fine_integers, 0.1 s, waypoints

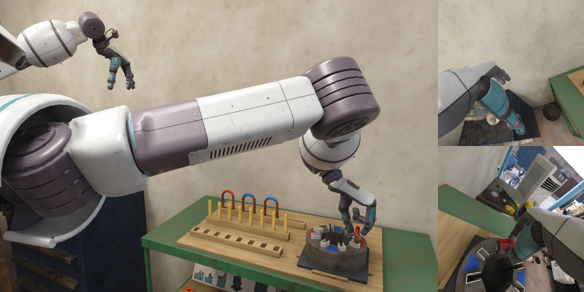R 620 -743 132, -3 -3 -100, -31 -95 4, 7, tips 22 39 153, 24 77 154, 9 56 83. L 771 180 592, 0 0 -100, -100 0 0, 119, tips 21 14 152, 30 -130 154, 6 -130 154. Base. Camera -310 -597 582, 93 30 -20, 30 -95 -3
61957,-74317,13224,30658,-4899,-347,699,2197,3877,15319,2362,7680,15450,899,5553,8260,77135,17969,59208,-22215,22198,-14,11900,2149,1361,15192,2991,-12960,15360,581,-13014,15447,0,0,0

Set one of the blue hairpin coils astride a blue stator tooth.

61963,-74320,13292,30659,-4899,-348,1371,2200,3405,15318,2330,8137,15453,899,5553,8760,77086,17943,59224,-22220,22212,2,11900,2149,1361,15192,2991,-12960,15359,581,-13014,15447,44,-27,1
